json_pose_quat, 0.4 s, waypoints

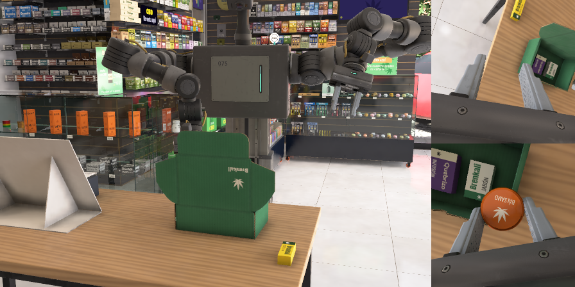R 497 -91 135, 36 12 -93, 32 -95 0, 51. L 502 347 343, 48 -22 -85, 2 -96 26, 45. Base. Camera 1850 252 494, -96 -19 -18, -19 98 -1
{"right": {"position": [0.497, -0.091, 0.135], "rotation": [0.029, -0.969, -0.158, -0.188], "gripper": 0.051}, "left": {"position": [0.502, 0.347, 0.343], "rotation": [0.127, 0.960, 0.044, 0.244], "gripper": 0.045}, "base": [0.000, 0.000, 0.000]}

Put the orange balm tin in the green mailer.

{"right": {"position": [0.532, -0.031, 0.114], "rotation": [-0.014, -0.977, 0.062, -0.204], "gripper": 0.048}}
